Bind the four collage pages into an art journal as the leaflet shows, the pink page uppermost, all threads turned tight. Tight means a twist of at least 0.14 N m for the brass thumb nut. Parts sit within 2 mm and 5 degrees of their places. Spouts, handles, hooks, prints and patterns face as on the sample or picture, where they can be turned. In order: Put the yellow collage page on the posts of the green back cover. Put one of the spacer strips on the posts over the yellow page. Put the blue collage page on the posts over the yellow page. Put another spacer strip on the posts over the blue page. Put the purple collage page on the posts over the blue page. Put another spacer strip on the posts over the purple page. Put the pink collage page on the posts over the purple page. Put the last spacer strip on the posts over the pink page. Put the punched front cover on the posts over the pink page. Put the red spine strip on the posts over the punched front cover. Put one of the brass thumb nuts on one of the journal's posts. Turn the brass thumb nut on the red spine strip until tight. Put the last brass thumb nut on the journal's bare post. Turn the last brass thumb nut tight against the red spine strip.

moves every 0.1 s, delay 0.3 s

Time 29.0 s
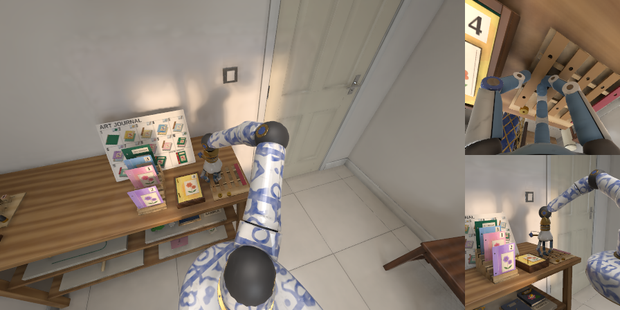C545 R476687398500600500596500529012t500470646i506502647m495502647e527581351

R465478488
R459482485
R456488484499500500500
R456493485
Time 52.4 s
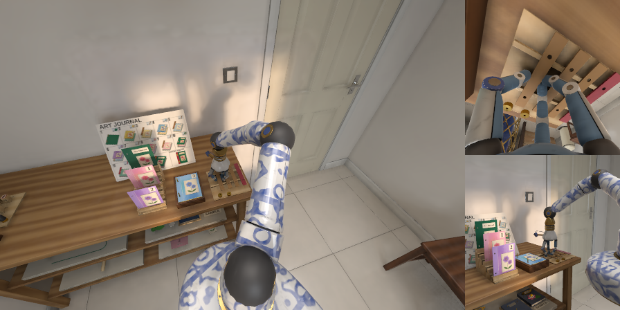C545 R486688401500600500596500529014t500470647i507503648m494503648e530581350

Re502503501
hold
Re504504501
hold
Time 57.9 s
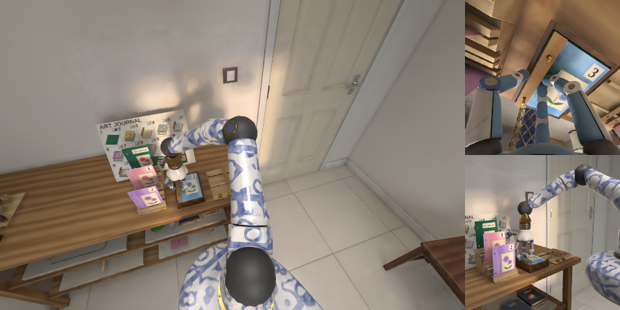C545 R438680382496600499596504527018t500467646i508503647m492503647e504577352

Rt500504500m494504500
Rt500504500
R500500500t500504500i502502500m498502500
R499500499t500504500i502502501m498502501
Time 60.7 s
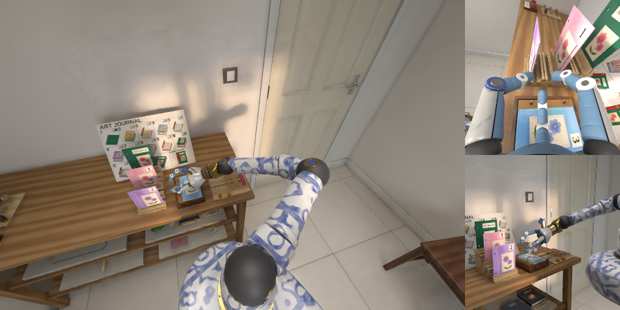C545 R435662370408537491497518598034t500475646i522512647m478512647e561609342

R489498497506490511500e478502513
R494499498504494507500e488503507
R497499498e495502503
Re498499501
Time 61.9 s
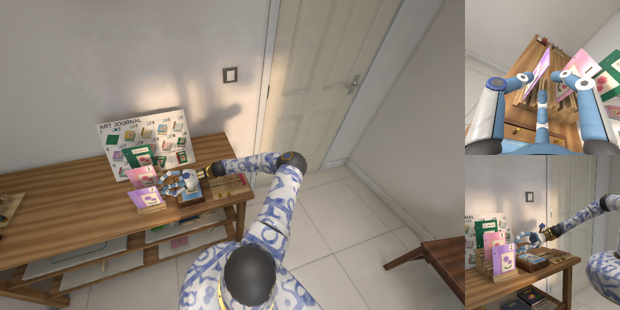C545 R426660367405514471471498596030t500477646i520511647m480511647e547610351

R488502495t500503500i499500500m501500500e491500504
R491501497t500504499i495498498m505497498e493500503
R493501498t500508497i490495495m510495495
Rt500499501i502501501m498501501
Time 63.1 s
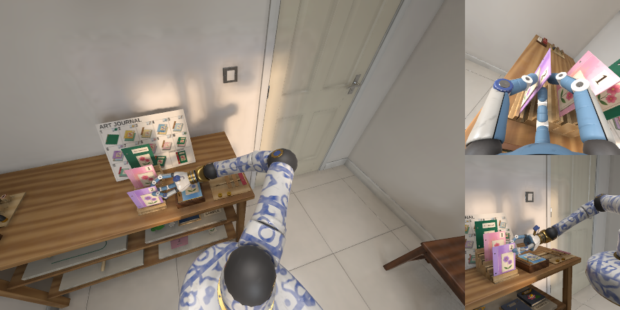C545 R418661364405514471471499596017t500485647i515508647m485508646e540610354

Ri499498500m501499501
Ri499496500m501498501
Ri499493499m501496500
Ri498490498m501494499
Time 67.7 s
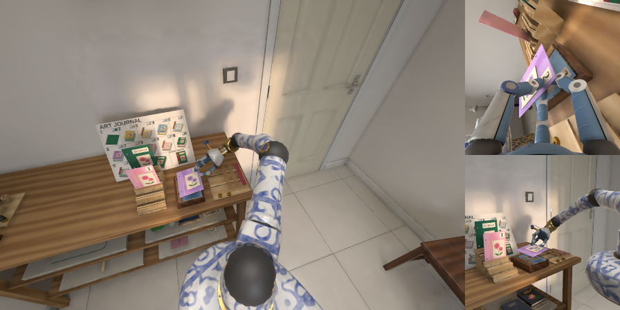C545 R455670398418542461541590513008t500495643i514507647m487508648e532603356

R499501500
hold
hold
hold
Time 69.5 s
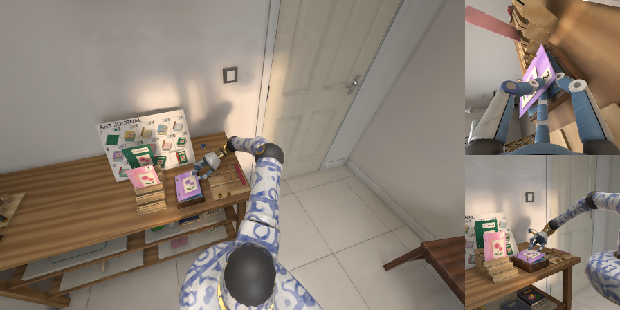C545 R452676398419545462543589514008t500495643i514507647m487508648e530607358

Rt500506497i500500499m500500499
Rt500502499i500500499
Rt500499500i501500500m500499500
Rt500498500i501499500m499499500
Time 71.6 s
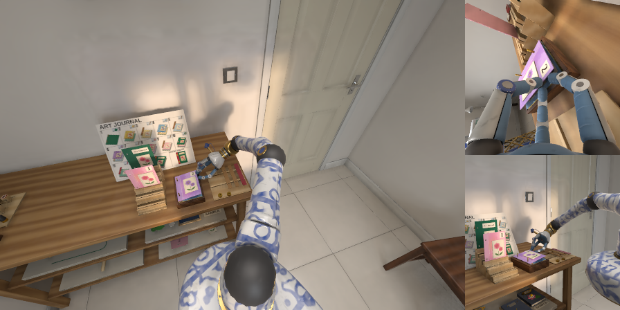C545 R458677400420547462544588515015t500491643i517510647m483510648e531608357

R528496503510502477500t500494502e510463488
R529497503511502475500t500494502i498500499m501499499e507463487
R529499503511502474500t500496502i499500500e501464487
R529502503511502474500e496468488
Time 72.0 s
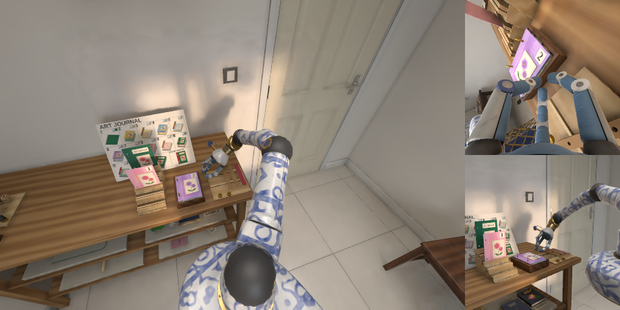C545 R467676401432566469563575521016t500489644i516509647m484509647e534597355

R530505503511502474500t500499501m501500500e492471489
R529506503512502474500t500499500e489474491
R526506502511502476500e488479494
R523506502509502478500e488485496
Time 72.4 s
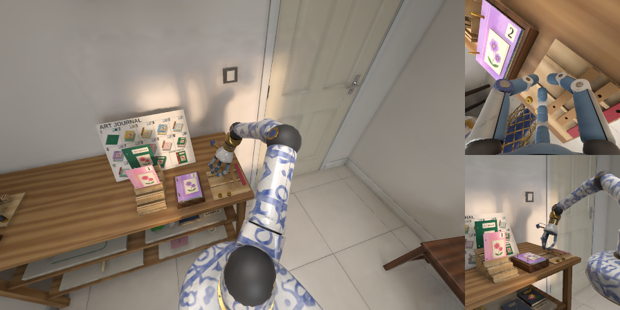C545 R481677402461590483586543528018t500484647i515509647m485509647e535583349

R518505502507502483500e491492498
R512503501505501488500e494496499
R506502500503500493500e497498500
R502501500e498500501
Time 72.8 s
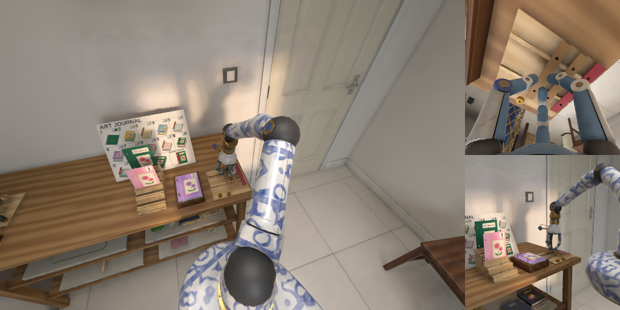C545 R492681403492600497595509529018t500483646i515509647m485509647e531574346

Re499500500
hold
Rt500493499i496498500m504497500
Rt500494499
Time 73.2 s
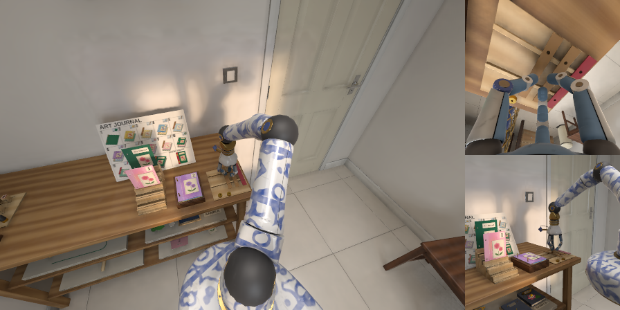C545 R495681404500600501596500529018t500483646i515509647m485509647e530573346

Rt500493499i496498500m504497500
Rt500491501i496498500m504498500
Rt500490501i496497500m504498500
Rt500489501i496498500
Rt500492501
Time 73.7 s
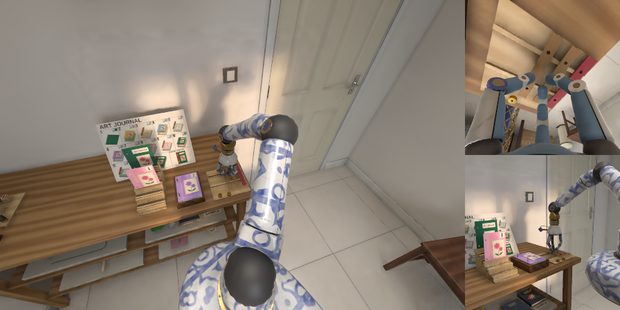C545 R495681404500600501596500529017t500477645i512507647m489506647e530573346

Rt500495500
hold
hold
hold
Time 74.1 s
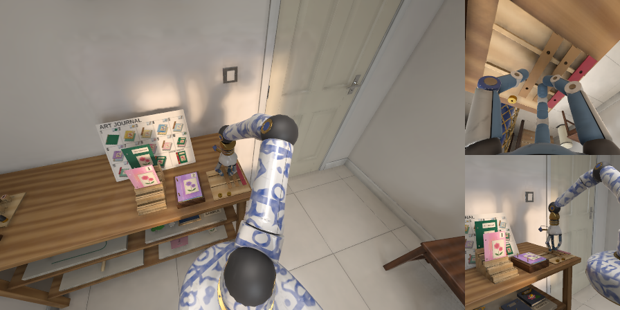C545 R495681404500600501596500529020t500465647i508505647m492505647e530573346

R500504500
R499508500e504507503
R499509500e506510504
R500509500e505510504
R499509500e504509503
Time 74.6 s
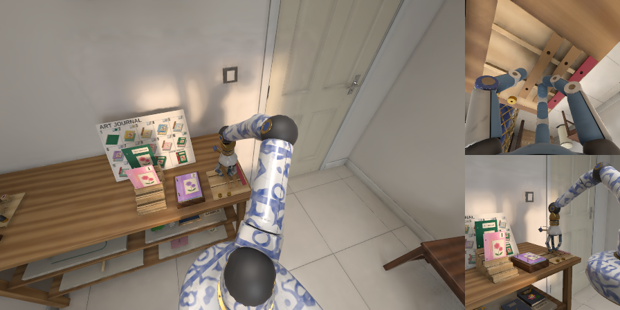C545 R495682404500600501596499529021t500463647i507504647m492505647e530573346

R499508500e505508503
R500506500e505507502
R500505499e505507502
R500503500e505506501
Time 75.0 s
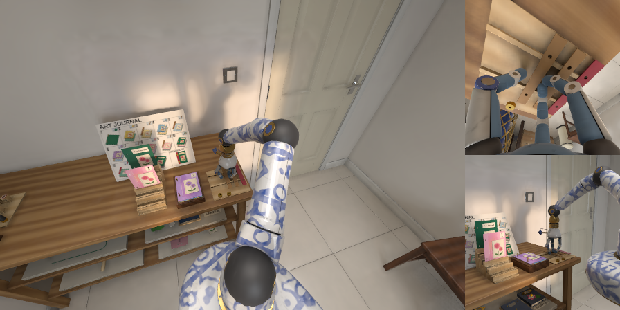C545 R494686404500600500596500529021t500463647i507504647m492505647e532577348

R501502500e505505501
hold
hold
Rm501499499
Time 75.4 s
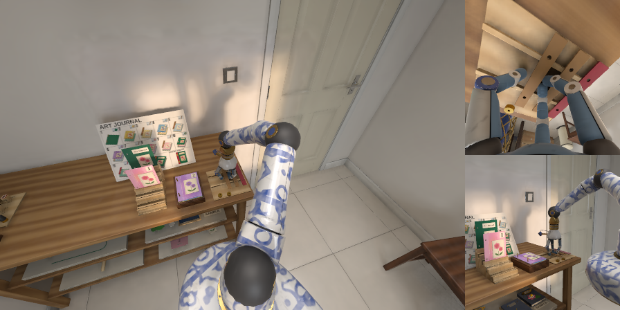C545 R495688404500600500596500529021t500463647i507504647m492505647e534580349

hold
Rt500503500i497498500m503498500
Rt500505500i496498500m504498500
Rt500505500e504504500
Rt500505500i497498499
Rt500505500
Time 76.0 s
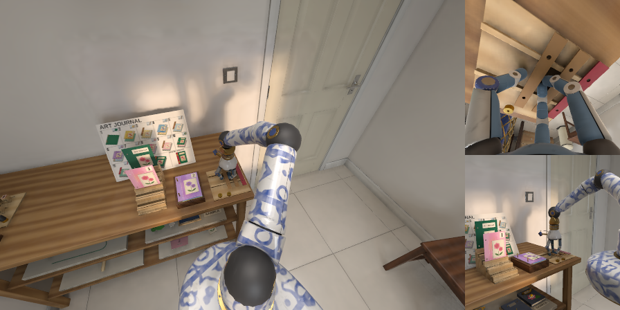C545 R495688404500600501596500529019t500464647i507504647m493503647e534581349

Rt500502500
Rt500503499i493496496m507497496
Rt500506497i489494493m511494493
Rt500509497i485492491m514493491
hold
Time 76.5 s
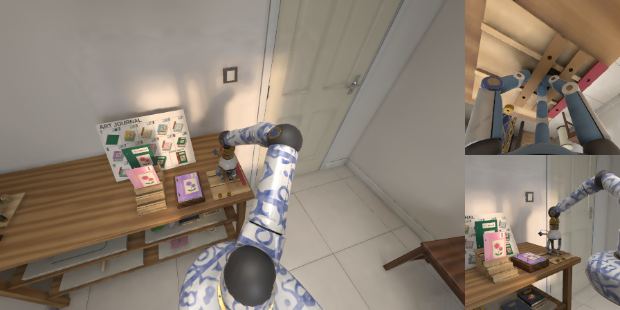C545 R495688404500600501596500529014t500469647i506503648m493503648e536582349

Ri486493492e505504500
hold
hold
hold
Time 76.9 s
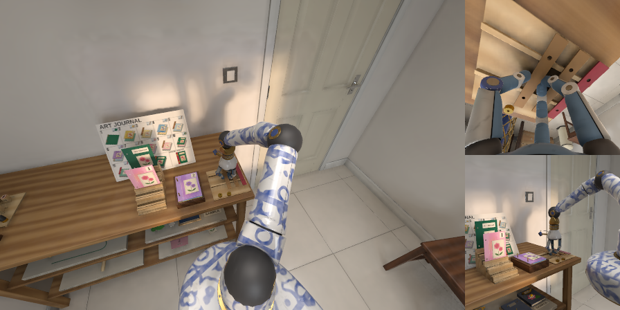C545 R495688404500600501596500529012t500470646i505502647m494502647e535582349

R499499500
hold
R500497500
R499493500
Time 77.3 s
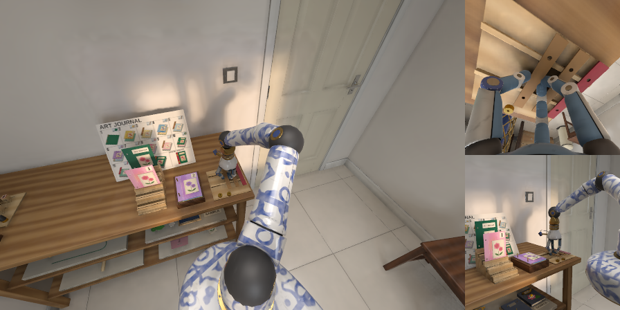C545 R495688404500600501596500529012t500470646i505502647m494502647e537583349

R497489499
R492485496
R485482494
R474479491499500501500
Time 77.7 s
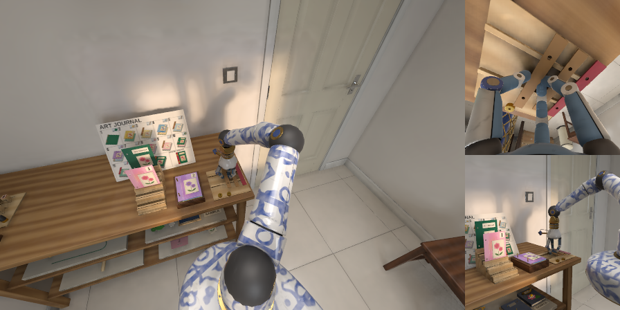C545 R494686404500600501596500529012t500470646i505502647m494502647e537582349

R465479488
R460482486
R457486485
R455489484
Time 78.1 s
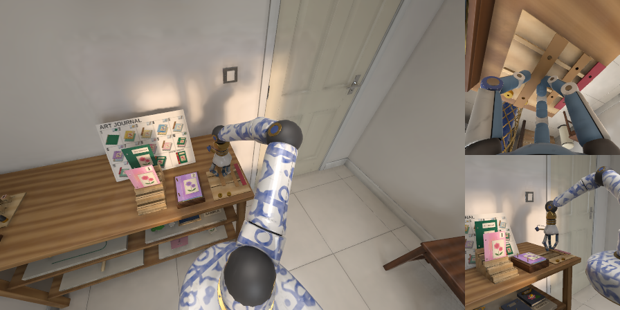C545 R486678401500600500596500529012t500470646i505502647m494502647e534578347

R455493483
R453496483
R453498483
R456498484499500501500
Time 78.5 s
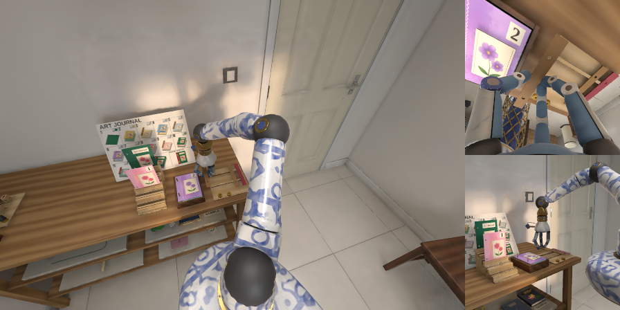C545 R468673394500600500596500529012t500470646i505502647m494502647e525574348

R462498486
R471499490
R480500493
R490500496
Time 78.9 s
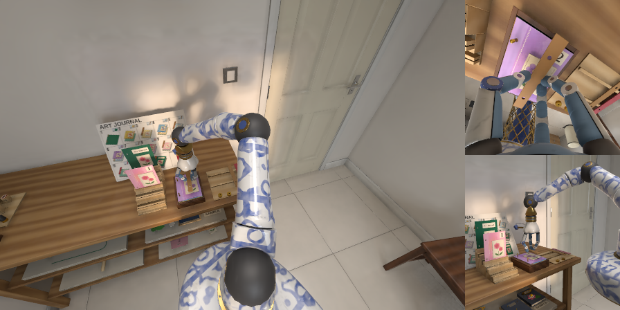C545 R449672388500600499596501529012t500470646i505502647m494502647e512574350

hold
hold
hold
R497500497501500501500
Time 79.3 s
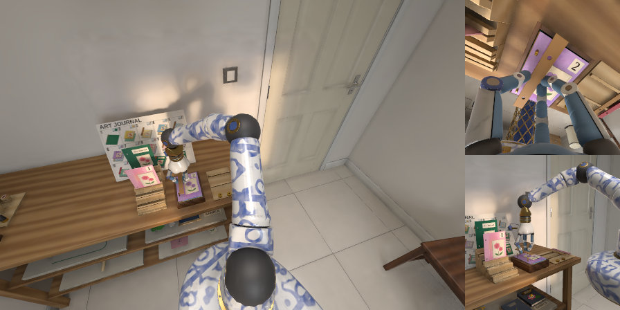C545 R442672385499600499596501529012t500470646i505502647m494502647e506575351

R494501494502499501500
R493502493502498500500
R494503493
R495504495
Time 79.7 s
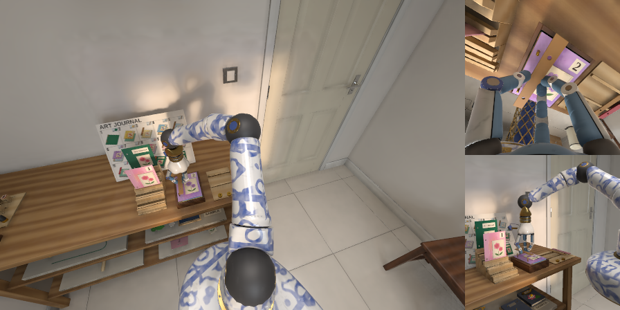C545 R441672385499600500596501529012t500470646i505502647m494502647e506574350

R497505497
R499505499
R500505499
R500506499
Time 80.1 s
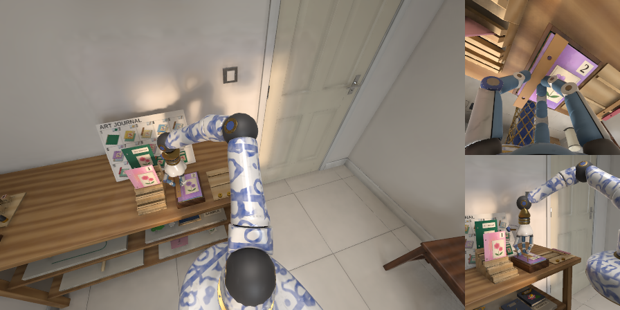C545 R438674382499600501595501530012t500470646i505502647m494502647e504574350

R500506500
R500506500
R500505500
R500504500
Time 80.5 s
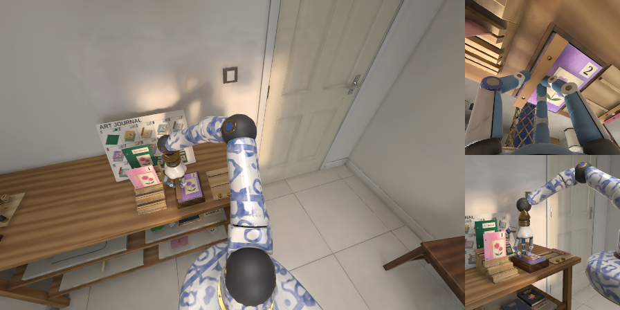C545 R438676382499600501595501531012t500470646i505502647m494502647e504575351

R500503500
hold
hold
R500500500
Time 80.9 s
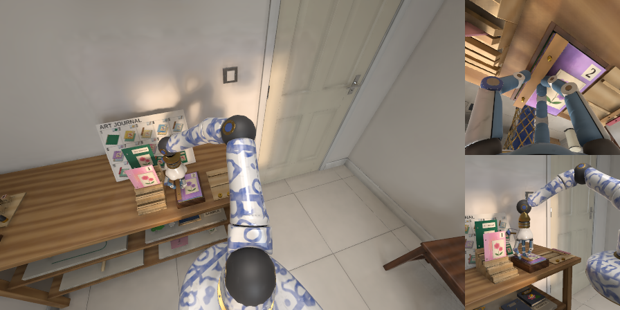C545 R438678382499600501595501530012t500470646i505502647m494502647e503576351

hold
Rt500506498i490495494m510495494
Rt500502499i496498498m504498498
Rt500499500i501500500m499500500
Rt500499500i501501500m499501500
Rt500499500i502501500m499501500
Rt500498500i502501500m498501500
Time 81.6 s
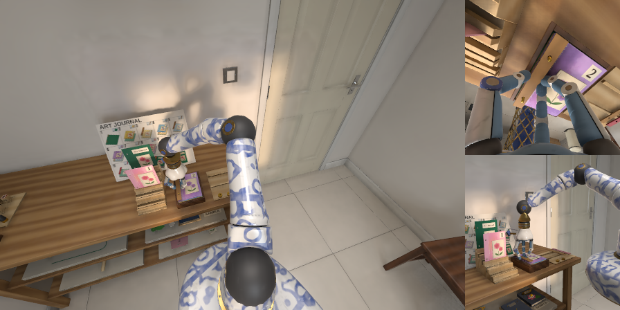C545 R438678382499600501595501530013t500469646i506502648m493502647e503576351

Rt500494500i506503499m494504499
Ri509506499m490507499
Rt500498500i513508499m487509499
Rt500501500i511507500m490507500
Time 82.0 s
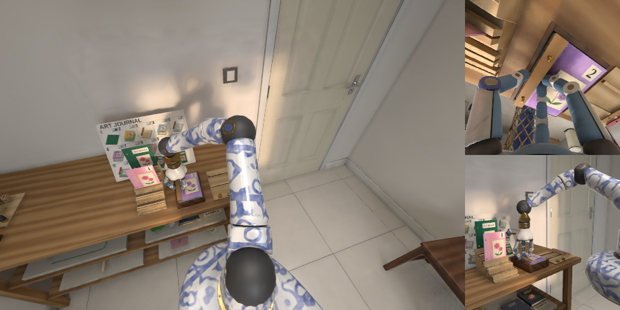C545 R438678382499600501595501530018t500467646i508503648m491503647e503576351

Rt500503500
R499500500t500504500
R499500499t500505500i502502500m497503501
R499499499t500505500
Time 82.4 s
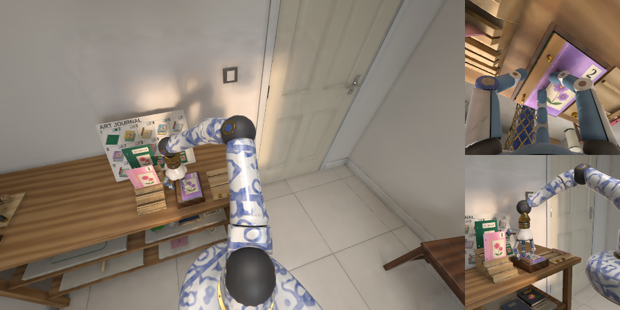C545 R438678382499600501595501530038t500464646i520511646m480510646e503576351

R499498499t500505500i500501500m498503501
R499495500501499501500t500504500
R499491500t500504500m500501500
R501487501502497503500t500504500m501499500
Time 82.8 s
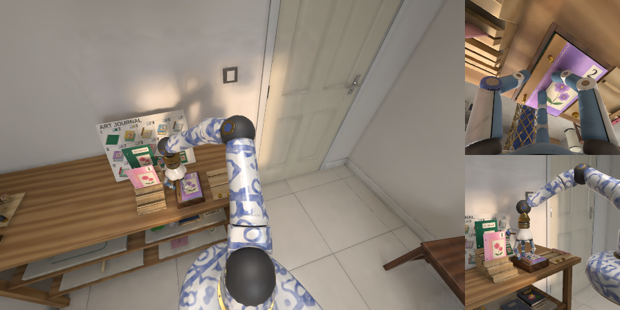C545 R438678382499600501595501530038t500469646i522513646m478512646e503576351

R502485502503493507500
R505485503506489512500t500501500
R506486505508486515500
R508487505509484517500
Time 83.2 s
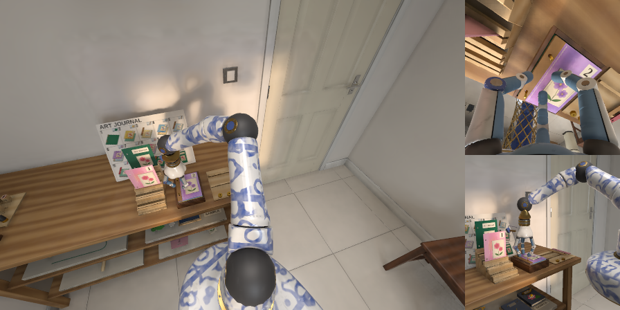C545 R438674382495600503594503534035t500474646i522513646m478513647e505574350

R508488506510482519500
R507489506510481520500
R505489506510481520500
R501488505509482520500
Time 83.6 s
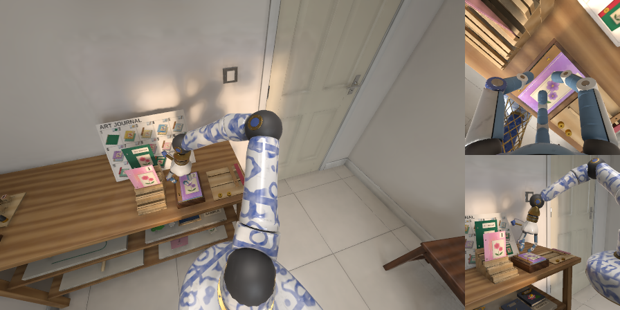C545 R440668384472595512582517554034t500475646i522513646m479513647e519570347

R497488505509482520500e550549501
R494487504510481520500e542556502
R492486504510482520500e533554500
R491486503510482520500e523553500
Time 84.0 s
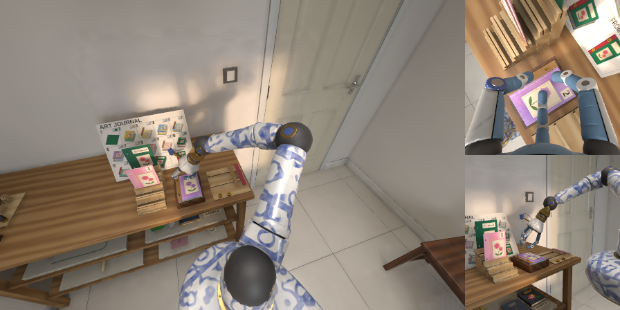C545 R440663386443581514558528577034t500475646i522513646m479513647e540578345

R490487503510481520500e514548501
R489488502510481520500e503530503
R487490501510481520500e492513507
R484493499511481520500e484507511
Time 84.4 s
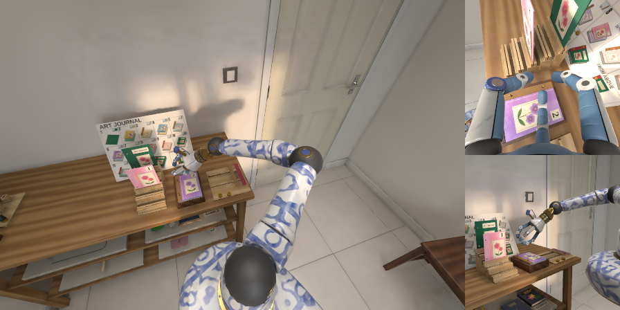C545 R436655388420559506527527593034t500475646i522513646m479513647e554599345

R481494498511481520500e477505514
R481495497510482519500e471503516
R482495497509485517500e469504516
R486496498507489514500e476504511
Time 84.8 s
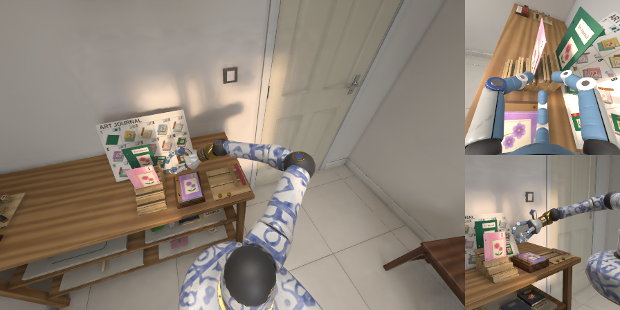C545 R429651388407535489494515599034t500475646i522513646m479513647e552608348

R490498499505492510500e481505508
R495499499e490502504
R498499499501499502500e496501502
hold
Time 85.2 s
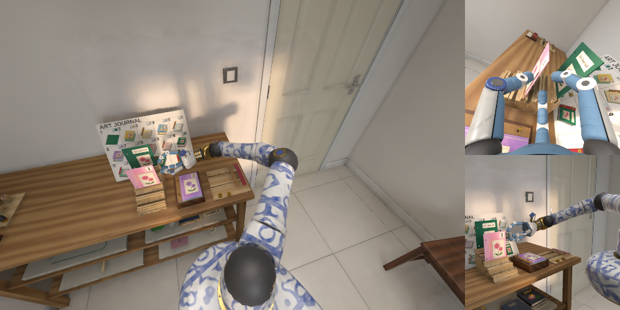C545 R423649387405516474473500596034t500475646i522513646m479513647e541609354

R501500500500500500500
R500501500t500502500i498499500m502498500
R495501498t500504500i496497500m504497500
R490502496499500500500t500504500m504497500
R486502495t500504500i496497500m504498500e488495504
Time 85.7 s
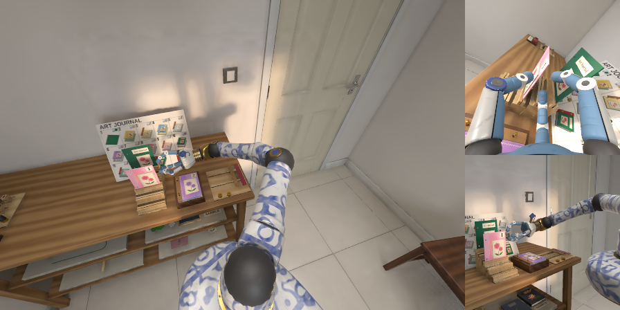C545 R422649386405514472471498596034t500475646i522513646m479513647e538610355

R485502495i497498499m503498499e486491504
R485501496t500507498i491495496m509495496e486493504
R487501496t500501499i498499499m502499499e489497503
R491501497t500505498i493496497m507496497e492497502
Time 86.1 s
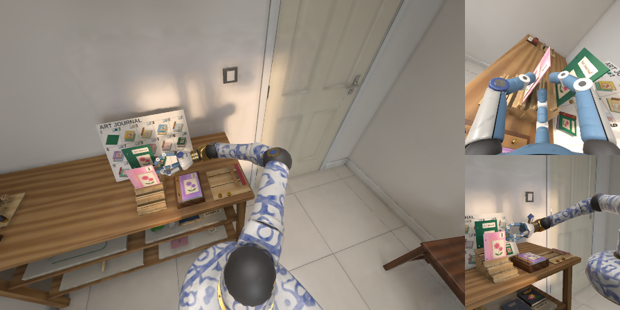C545 R418650385405513471471499596025t500479646i518510647m482510647e535609356

R494501497t500498501i503502502m496502502e493497502
R497500499e496497501
Re498500501
R500499500t500499501
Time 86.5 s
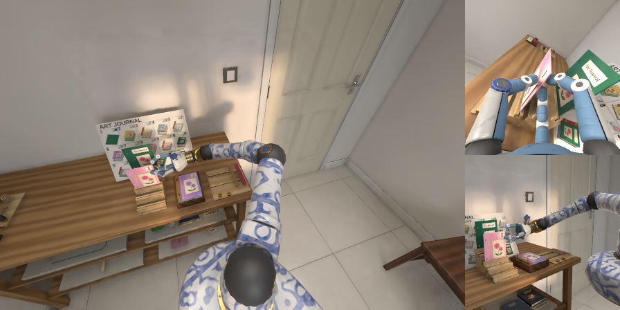C545 R413650384405513471471499596014t500483645i513507644m488507645e531607357

hold
Rt500505501i498499500m502499500
Rt500512496
Rt500513495
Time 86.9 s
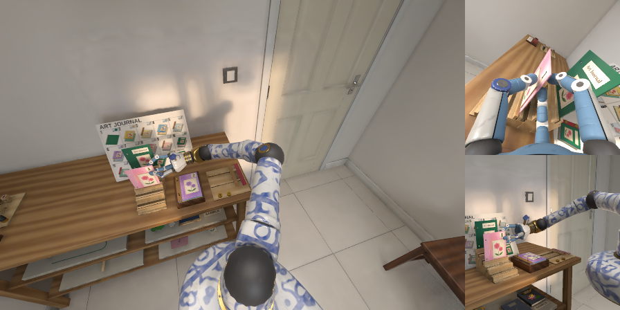C545 R412650383405513472471499596020t500482646i515509646m484509646e530606357

Rt500513493
Rt500511495i499500501
Rt500510495i500498501m501499500
Ri500496501m502498501
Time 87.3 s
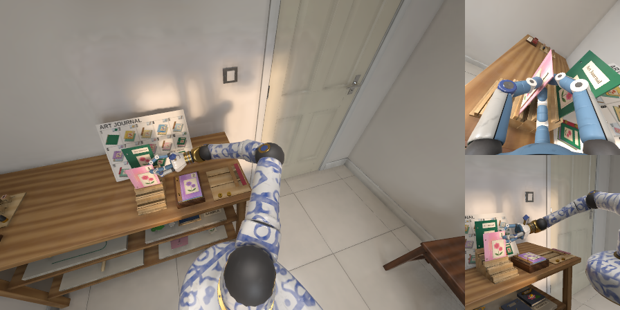C545 R412650383405513472471499596011t500492643i514508646m486508646e530606357

Ri500493500m502496501
Ri499491499m503494500
Ri499490497m503493498
Ri500491497m501493497
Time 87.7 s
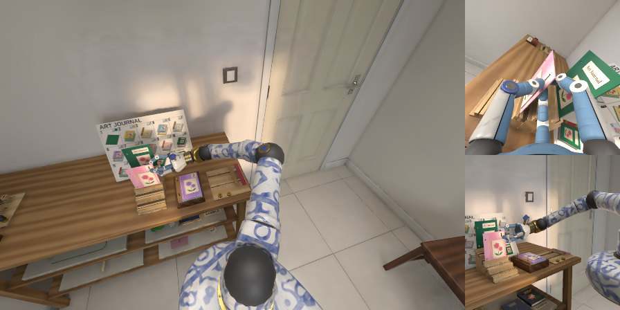C545 R412650383405513472471499596009t500496643i513510648m486509647e530606357

hold
hold
R501496498500504501500e505493498
R501492497500508501500e511486495
R502490496500512501500e517487493
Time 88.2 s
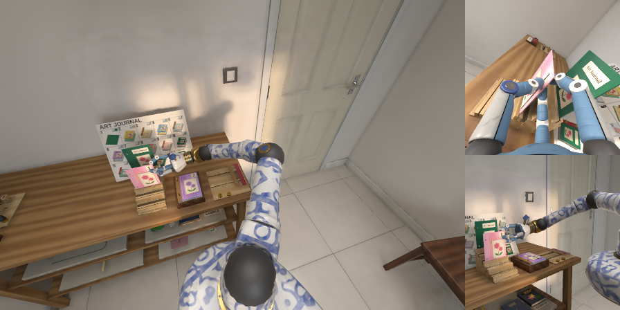C545 R412650383405513472471499596008t500495643i514508647m487508647e530606357

R502489496499514500500e522490491
R504487496498515500500i499500499m500500499e523491490
R508488497496514499500e523491489
R515490500491511497500m500498499
